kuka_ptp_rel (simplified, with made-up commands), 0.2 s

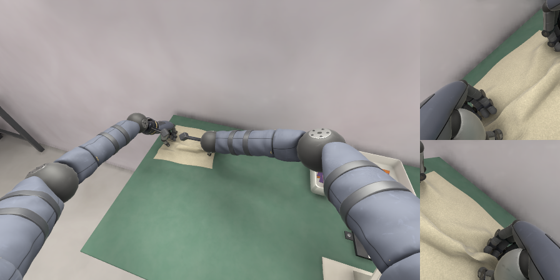R joints 72 6 -110 63 37 -57 99, 648 -3 17, 6 5 -100, 98 -21 5, 20, tips 15 28 125, 21 65 125, 4 61 125, -13 65 122, -28 67 109. L joints 57 25 -66 48 75 -38 -14, 702 179 17, 0 -8 -100, -88 48 -4, 25, tips 15 -25 125, 21 -64 126, 4 -67 126, -13 -65 122, -28 -66 109. Torso joints 801. Base. Head 0 48. Camera 129 -1 661, 67 0 -74, 0 -100 0

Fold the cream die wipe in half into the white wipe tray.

R: PTP_REL {A1 -0.04, A2 -0.04, A3 0.00, A4 -0.14, A5 0.04, A6 0.09, A7 -0.07}
R: GRIP(26.0)
R: SET_middle({middle_x 0.0, middle_y 1.3, middle_z -0.2})
L: PTP_REL {A1 0.02, A2 -0.12, A3 0.02, A4 -0.22, A5 0.08, A6 0.01, A7 -0.16}
L: GRIP(27.3)
L: SET_thumb({thumb_x 0.4, thumb_y -0.9, thumb_z 0.6})
L: SET_middle({middle_x 0.3, middle_y 2.0, middle_z -1.0})
L: SET_little({little_x -0.1, little_y -1.3, little_z 0.0})
